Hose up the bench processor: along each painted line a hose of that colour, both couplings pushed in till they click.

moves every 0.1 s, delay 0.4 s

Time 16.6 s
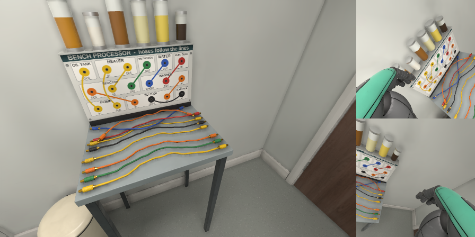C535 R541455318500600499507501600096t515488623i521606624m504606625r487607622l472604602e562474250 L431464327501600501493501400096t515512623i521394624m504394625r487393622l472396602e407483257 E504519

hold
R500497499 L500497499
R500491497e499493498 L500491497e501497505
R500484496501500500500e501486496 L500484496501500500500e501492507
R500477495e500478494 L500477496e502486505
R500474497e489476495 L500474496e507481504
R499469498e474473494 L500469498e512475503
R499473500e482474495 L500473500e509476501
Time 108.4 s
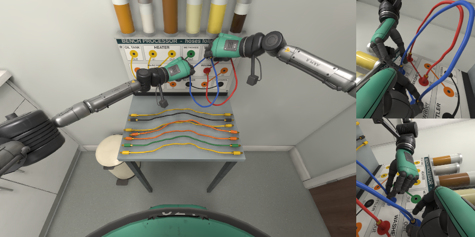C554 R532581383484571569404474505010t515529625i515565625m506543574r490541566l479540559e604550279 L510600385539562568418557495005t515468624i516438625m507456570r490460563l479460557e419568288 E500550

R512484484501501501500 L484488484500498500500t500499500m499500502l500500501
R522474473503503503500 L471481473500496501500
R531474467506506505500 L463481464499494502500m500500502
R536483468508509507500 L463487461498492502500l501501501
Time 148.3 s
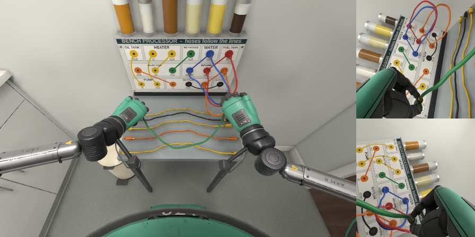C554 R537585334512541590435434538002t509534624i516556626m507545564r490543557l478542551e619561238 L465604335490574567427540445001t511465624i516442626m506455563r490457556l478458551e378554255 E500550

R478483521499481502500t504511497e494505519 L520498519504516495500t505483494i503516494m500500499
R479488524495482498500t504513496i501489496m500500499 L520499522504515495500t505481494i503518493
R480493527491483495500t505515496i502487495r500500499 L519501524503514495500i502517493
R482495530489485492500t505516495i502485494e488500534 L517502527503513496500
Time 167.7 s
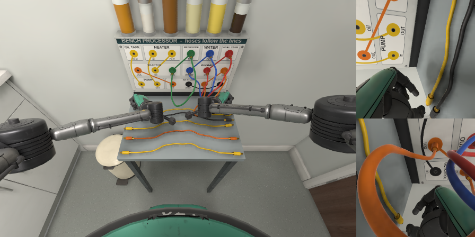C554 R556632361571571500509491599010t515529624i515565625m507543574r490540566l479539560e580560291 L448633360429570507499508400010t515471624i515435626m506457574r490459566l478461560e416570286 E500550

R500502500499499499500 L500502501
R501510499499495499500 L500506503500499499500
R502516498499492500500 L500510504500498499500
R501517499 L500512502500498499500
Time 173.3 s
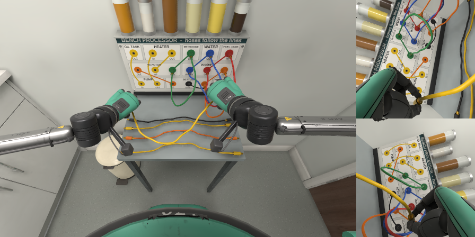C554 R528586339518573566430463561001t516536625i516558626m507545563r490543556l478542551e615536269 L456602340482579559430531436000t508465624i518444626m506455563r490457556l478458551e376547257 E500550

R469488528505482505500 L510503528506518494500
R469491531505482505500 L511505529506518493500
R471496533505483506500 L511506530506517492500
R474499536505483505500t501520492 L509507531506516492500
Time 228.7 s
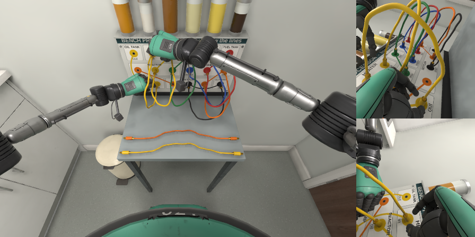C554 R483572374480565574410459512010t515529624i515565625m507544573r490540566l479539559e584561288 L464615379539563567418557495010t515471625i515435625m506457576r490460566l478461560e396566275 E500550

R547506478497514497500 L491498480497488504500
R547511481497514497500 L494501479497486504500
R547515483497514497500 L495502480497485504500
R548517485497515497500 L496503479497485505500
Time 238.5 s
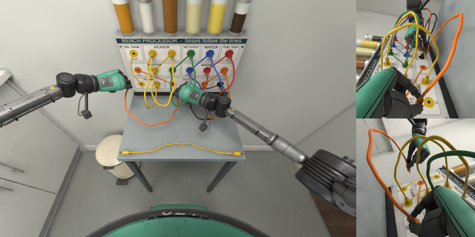C554 R498620374461561569419442506000t511535624i516557625m507545563r490543556l478542551e579584272 L444607375516570570403526497001t512465624i519443627m506455563r490457556l478459551e385557267 E500550

Lr500500501
Rl500499501
L499500500
L499500500
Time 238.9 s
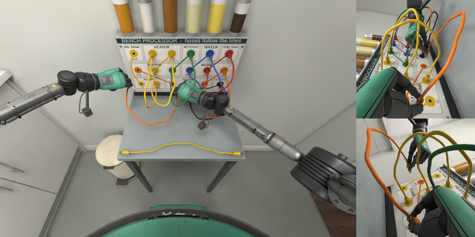C554 R498620374462560570419442506001t512535624i516558626m507545563r490543556l478542551e579583273 L444607375516570570403526497001t513465625i516442627m506455563r490457556l478459551e385557267 E500550

hold
R500500500
hold
hold
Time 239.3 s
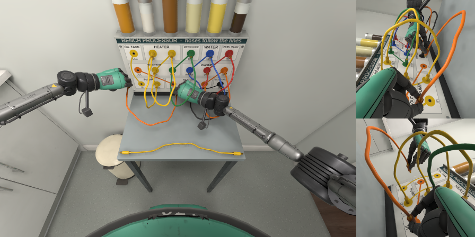C554 R498620374462560570419442506001t512536624i516558626m507545563r490543556l478541552e579583273 L443607375516570570403526497001t513465625i516442627m506455563r490457557l478459551e385557267 E500550

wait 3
R496499505499500500500 L507494505
R493499510499499500500 L514488510
R491499513498499500500 L517485513t502488496i502512496
R493501512498499500500 L515488512i502511497
R494499511498499500500 L513490511
R495499510 L511491509
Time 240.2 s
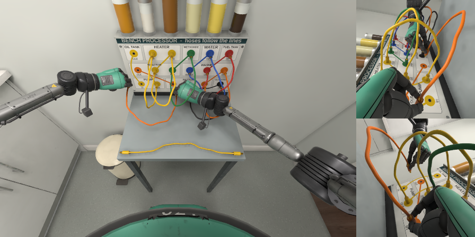C554 R497619376462561569419442506001t513536624i516558626m507545563r490543556l478541552e577583275 L445606377516569570403526497001t513465625i516442627m506455563r490457557l478459551e386556269 E500550

R497499509498499500500 L508493509t502489497
R497499508498499500500 L505496508
R499499505t502509497i501491497m500500501 L502498505
hold
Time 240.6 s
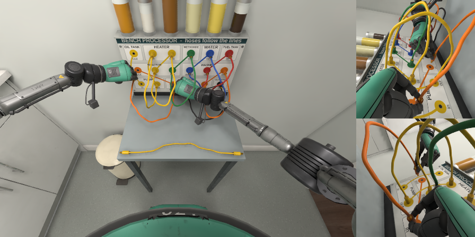C554 R494620380460563567419442506001t512536624i516558626m507545563r490543556l478541552e572581279 L451601381516570570403526497001t512465624i516442627m506455563r490457557l478459551e389555274 E500550

Rt503509498
hold
hold
hold
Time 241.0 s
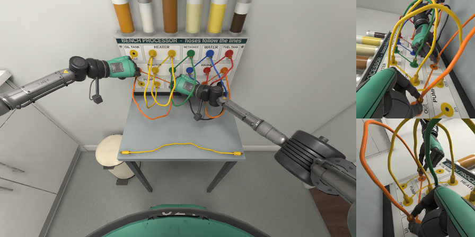C554 R493620383460564566419442506001t512535624i516558626m507545564r490543556l478541552e570579281 L453600384516570570403526497001t512465625i516442627m506455563r490457557l478459551e390554276 E500550

R500500502
R500501503 L500501500
R500500503499501500500 L500501502
R500500503 L501500503
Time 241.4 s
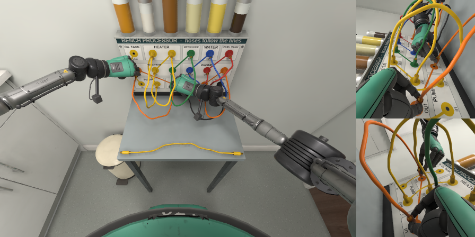C554 R493620383460564566419442506001t513535625i516557626m507545564r490543556l478541552e570579281 L453600384516570570403526497001t512465625i516442627m506455563r490457557l478459551e390554276 E500550

R500499505 L501499505
R500500505 L501500505
hold
Rt503511497i502490497 Lt503488496i501511496
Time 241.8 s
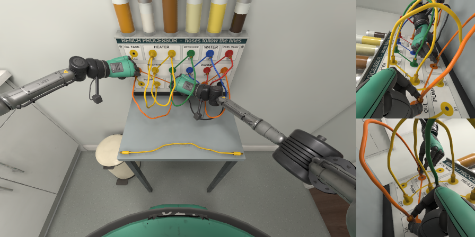C554 R493620384460564565419442507001t513535625i516557626m507545564r490543556l478541552e569579282 L452600384516570570403526497001t512465625i516442627m506455563r490457557l478459551e391555276 E500550

Rt503513496i502488496m500500499 Lt503486495i501513495
Rt503510497i502491497 Lt503484495i502515495r500500499
Rt503512496i502490496l501500499 Lt504482494i503516494m500500499
R500500502t503517494i502485494 L500499502t504476491i504522491
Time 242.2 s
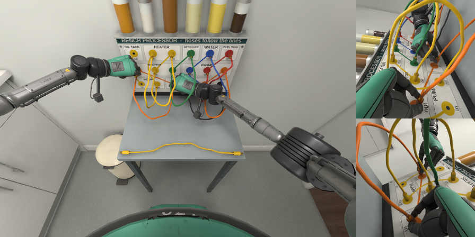C554 R493620386460564565419442508001t513535625i516557626m507545564r490543556l478541552e568578283 L453600386516570570403526497001t512465625i516442627m506455563r490457557l478459551e392555277 E500550

R501499504t503516495i502486495 L500499504t505474490i505525489
R501499506t503514496i501488496 L500500506t504476491i503522491
R501500508t503516495i502486495 L500500508t504475490i504524489
R501500510t503518494i502484494 L500500510
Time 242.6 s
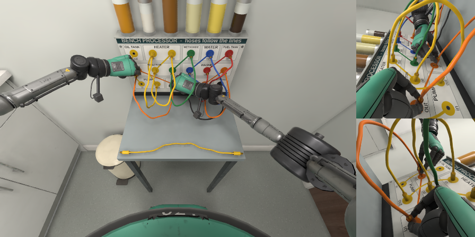C554 R493620386460564565419442508001t513535625i517557625m507545563r490543556l478541551e568578283 L453600386516570570403526497001t513465624i516443627m506455563r490457556l478459551e392555277 E500550

R502501511t503521493i503482493 L501501511
R502501511t503523491i503480491 L500502511
Rt503525490i503478490
R501502506 L499501506
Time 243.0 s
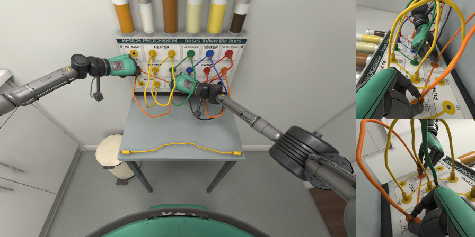C554 R493620387460564566419442507001t514535625i517556625m507545563r490543556l478541551e566578285 L453600387516570570403526497000t513465624i518443626m506455563r490457556l478459551e393555279 E500550

R500501501499499499500 L500501501
R499501499 L500501498
hold
hold
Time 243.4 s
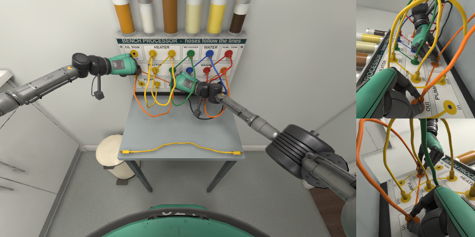C553 R493619389460563566419442507000t515535625i517556625m507545563r490543556l478541551e565578285 L453600389517570570403526497001t514465625i516443626m506455563r490457556l478459551e394555281 E500550

hold
Lt503478492i503520492
Lt502485495i502514495
Lt502487496i502511496
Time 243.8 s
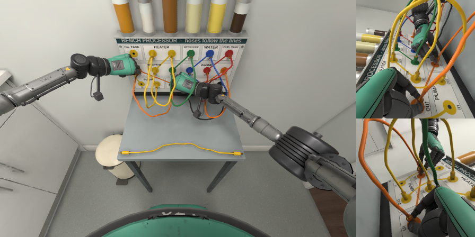C554 R493619386460564566419442507000t514535625i516556625m507545563r490543556l478541551e567578283 L453600387516570570403526497001t513465624i516443626m506455563r490457556l478459551e392555278 E500550

Rt504522491i504480491m500500501l500500501 Lt501493498i501506498
Rt503511496i502491496m500500502r500498504 Lt500499500i500501500
Rt502499499i500504499m499500506r500496506l501499505 Lt500501500i500500499
Rt502494500i499508500m499499506r500498505l501498507 Lt500501500i500499500
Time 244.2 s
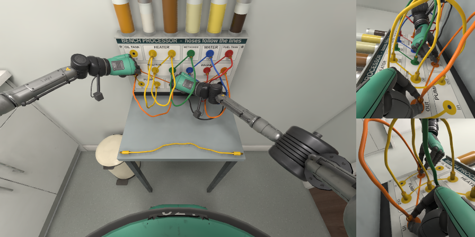C554 R493619387460564566419442507000t513535625i516556625m507545563r490543556l478541551e567578284 L453600387516570570403526497001t512465625i516442626m506455563r490457556l478459551e392555278 E500550

Ri499509500 Lt501502500i500498500
Rt501495500m500500503r500500502l500499504 Lt500502500i499497500
Rt500498500i499502500m500500502r500500502 Lt501506499i499493499m500501504r500502503l500500502
Rm500500502r500500502 Lt502505499i500495499r500503504l500501503
Rt500501500m500500502r500500502 Lt502502500m500501508r500502507l501502506
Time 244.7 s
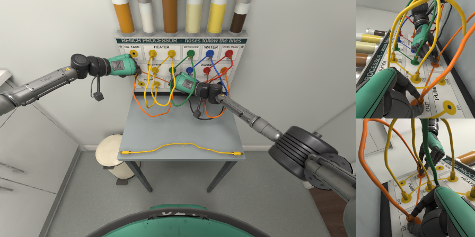C554 R493619387460564566419442507006t515531624i516561625m506544569r490540562l479540557e567578284 L453600387516570570403526497004t512467625i516441626m506455563r490457556l478459551e392555278 E500550

Rt500501500m500500502r500500502 Li500499500m500500505
R500500498m500500502 L500500498t501498500m500499504r500500504l500500503
R500501494m500500502 L499501495m500500502l500500502
R500502491m500500502 L499501491i500501500m500500502r500500502l500500502
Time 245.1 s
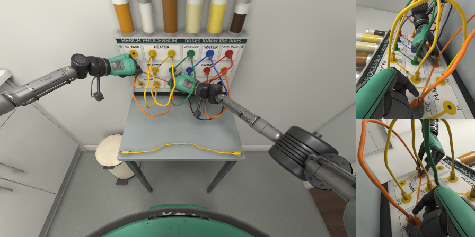C554 R493619387460564566419442507011t515528624i515565625m506544571r490540564l478539559e567578284 L453600387516570570403526497011t514473624i515436625m506456566r490459559l478459553e392555278 E500550

R500503489 L499501490m500500502r500500502
R500502491 L499501492m500500502
hold
R500500499 L499500499m500500502
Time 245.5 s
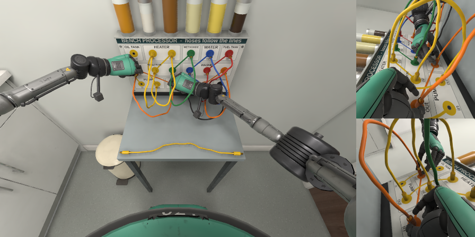C554 R493620385460564566419442507010t515529624i515565625m506544574r490540566l479539559e569579282 L453600385516570570403526497010t515471624i515435625m506456571r490460564l478460558e391555276 E500550

hold
hold
hold
R501499499t500502500i500498500 Lt500498500i500503500
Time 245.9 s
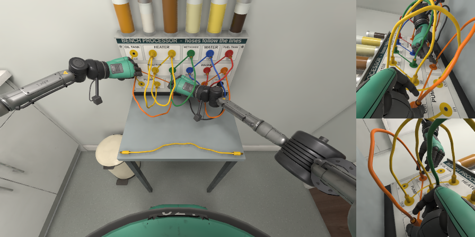C554 R493620383460564565418442507010t515529624i515565625m506544575r490540566l479539559e570579281 L452600383516569570403526497009t515471624i515436625m507456573r490460566l478461559e390555275 E500550

Rt500504500i501496500 L499500500t500496500i500505500
Rt500504500 Li500505500
Rt500504500i501496500 Lt500496500i500505500
Rt500504500i500496500 Lt500496500i501505500
R500499500t500504500 Li501505500
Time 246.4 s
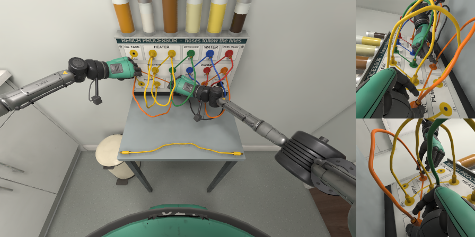C554 R493620382460564565419442507009t515530624i515564625m506544575r490540566l479539559e571579281 L452600383516570570403526497008t515470624i516437626m507456575r490460566l478461559e390555275 E500550

Rt500504500i500496500 Lt500496500i501506500
Rt499504500i500496500 Lt500496500i500501499
R500499501t499502500i500496500 L500499501t500494498i501508497m500500499
R500498502t500506498i501494498m500500499 L501498502t502480493i504522491m500500497r500500498l501500498
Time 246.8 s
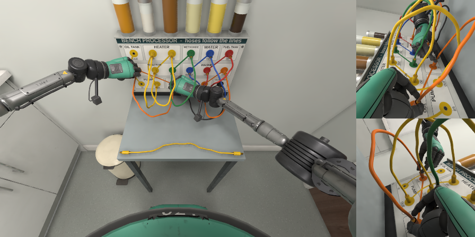C554 R493621382460564565418442507001t515535624i516559625m506544575r490540566l479539559e571579281 L452600383516570570403526497000t515465624i516443626m507456575r490460566l478461559e390555275 E500550

R500498502t502520492i504481492m500500497r500500498l500500498 L501498505t503470486i506533484r500500497
Rt504532485i506471485r500500497l501500497 L500499508t504466483i507535481m500500497l501499497
R501500504t503534483i505468482m500500497 L499499513m500500497r500500497
R501501507m500500497r500500497l501501497 L498499518m500500497r500500497l500500498
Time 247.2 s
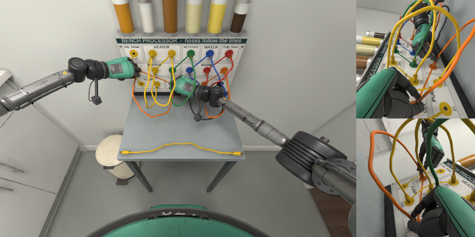C554 R493620382460564565419442507000t515537625i516556626m506544575r490540566l479539559e571579281 L452600383516570570403526497000t515463624i516444626m507456574r490460566l478461559e390555275 E500550

R502501511m500500497r500500497 L498499520m500500497l500500498
R503502515m500500497l500500498 L497499520m500500497r500500497l500500498
R504504519m500500497r500500497l500500498 Lm500500497l500499498
R505504521m500500497l500500498 L498500519m500500497r500499497l500499498
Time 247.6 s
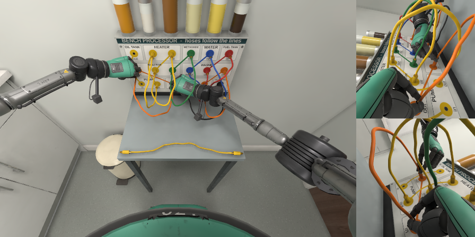C554 R493620384460564565419442507000t515538624i517555625m506544571r490540563l479539557e570579283 L453600385517570569403526498000t516463624i517447626m507456570r490460562l479460556e392555278 E500550

Rm500500497r500501497l500501498 Lm500500497l500499498
Rm500500497l500501498 Lm500500497r500499498l500499498
R505503515m500500497 Lm500499498r500499498
Rm500501498r500501499l500501499
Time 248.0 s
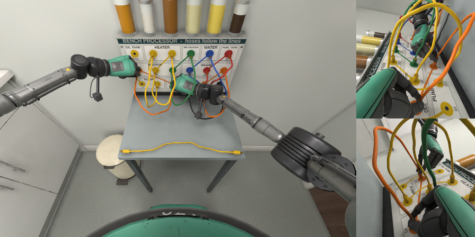C553 R494620387459564565419442506000t515539624i517555625m506544567r490540559l479540554e566578286 L452600387517570569403526498000t516463624i517446626m507456566r490460559l478459553e393556281 E500550

Lr500499499
Rr499501499 Lr500498499
R503502512t503529486i505472485r499501500 L497503511t502469485i505531483m500500501r500499500
R501502504t501515493i502486493m500500503r500499502l500500502 L498502504t501484493i502515492m500501505r500501504l500500502
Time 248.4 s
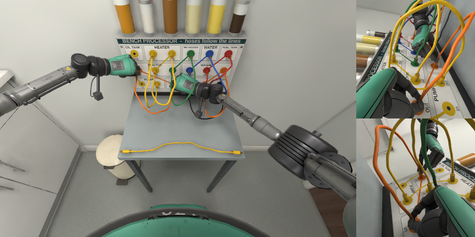C553 R494620387459564564419442506000t516539624i517555625m506545563r490541557l478541551e566578286 L453599388517570569403526498000t516463624i517446626m507455563r490458556l478458551e393555281 E500550

R500501501t500497499i499503499m500497507r500499505l501498507 L499502501t499501499i499496499m500502508r500503509l501503505
R500501502t499491500i498509500m500497508r500499508l500499505 Lt499508500i498490499m500500506r500501506l501503507
Rt500489501i498510501m500499507r500499507l500499503 Lt499509501i498489500m500500503r500501503
Rt499491501i498509501m500501504r500500504l500500502 Lt499509501i498489500m500500502r500500502l500500504
R500499499t500497501m500500502r500500502 Lt500503500i499495500m500500502l500500502
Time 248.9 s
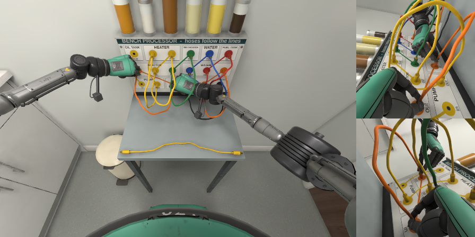C554 R493620385460564565419442507000t515538623i517556625m506544566r490541559l478541554e569578283 L452600385517570570403526497000t516463624i516445625m507456568r490459560l478459553e391555277 E500550

Ri500499500m500501502 Li500500501m499500502r500500502
R505497493t500501500l500500501 L497495495t500499500i500502501m499500502r500500502
R514492482500501500500 L492487487501499499500
R523489468500502500500 L486480480502498499500m500500502
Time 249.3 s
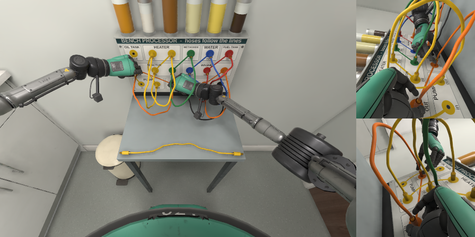C554 R493620385460564565419442507012t515528624i515566625m507543573r490540565l478540558e569578283 L452600385516570570403526497012t515472624i515433625m507456572r490460564l479461559e391555277 E500550

R526489458500503500500 L483479475502498498500
R527491454499504499500l501499501 L482483473503495497500
R527493454499506498500 L484489471505491495500
R526493458498508498500 L488495470507488494500
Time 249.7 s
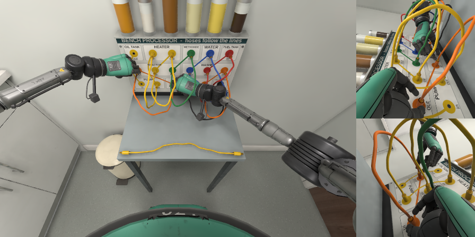C554 R498617378461565566418443508010t515529624i515565625m507544575r490540566l478540559e579579277 L449596381516569571404527496010t515471624i515435626m506456574r490460566l479461560e387552272 E500550

R522494462498509497500 L493502470508486494500
R519494468498510497500 L497506471508483496500
R516495472498510497500 L501509472506482498500
R515496475497511496500e519475496 L503510473504482499500
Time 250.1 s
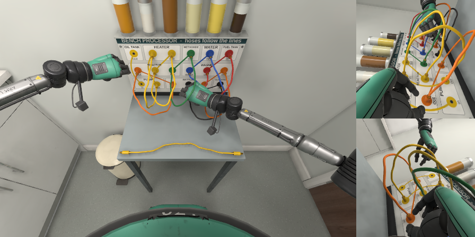C554 R510614358470567568418445518010t515529624i515564625m507544575r490540566l479539560e599574266 L442590369510562578407534486010t515471624i515435626m506456574r490460566l479461560e377549259 E500550

R515496477497512496500e516476497 L504511473501481500500
R515497478497513496500e513482495 L503513473499480502500
R515498477496514496500e509490492 L504513473498480503500
R515499477496515495500e507494493 L504515473497481503500
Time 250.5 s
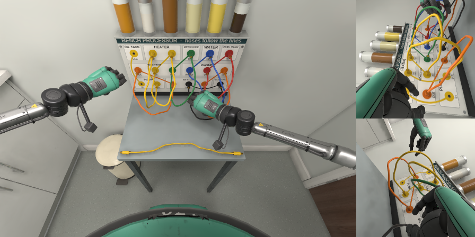C554 R516613348481570569419449530010t515529624i515564625m507544575r490540566l479539560e609565261 L442593359495556583413538469010t515471624i515435626m506456574r490460566l479461560e374547249 E500550

R516499478496515494500 L505514474496481502500
R515500480496516494500 L504516474496481502500
R515501482496517494500 L505516475496481502500
R515503483496518494500 L505516476495482502500
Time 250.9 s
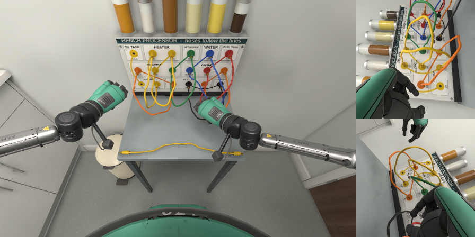C554 R523612339499574567424456547010t515529624i515564625m507544575r490540566l479539560e614560258 L443599348472557577424535446010t515471624i515435626m506456574r490460566l479461560e374549249 E500550

R515503484496518494500 L505515478495483502500
R515503486496518494500 L505516479495484501500
R514504486496518494500 L505517480495485501500
R514505487496518494500 L505516480495485501500
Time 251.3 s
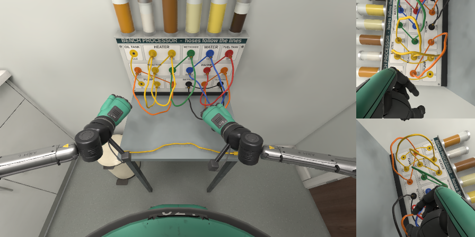C554 R530612331520577561434464566010t515529624i515564625m507544575r490540566l479539560e614561257 L444606337452561564439529426010t515471624i515435626m506456574r490460566l479461560e378557252 E500550

R514505488496518494500 L505516480495486501500
R514505488496518494500e487513509 L505516480495486500500
R515506488496519494500 L504516480495486500500
R515508488496518494500 L504516481495485500500
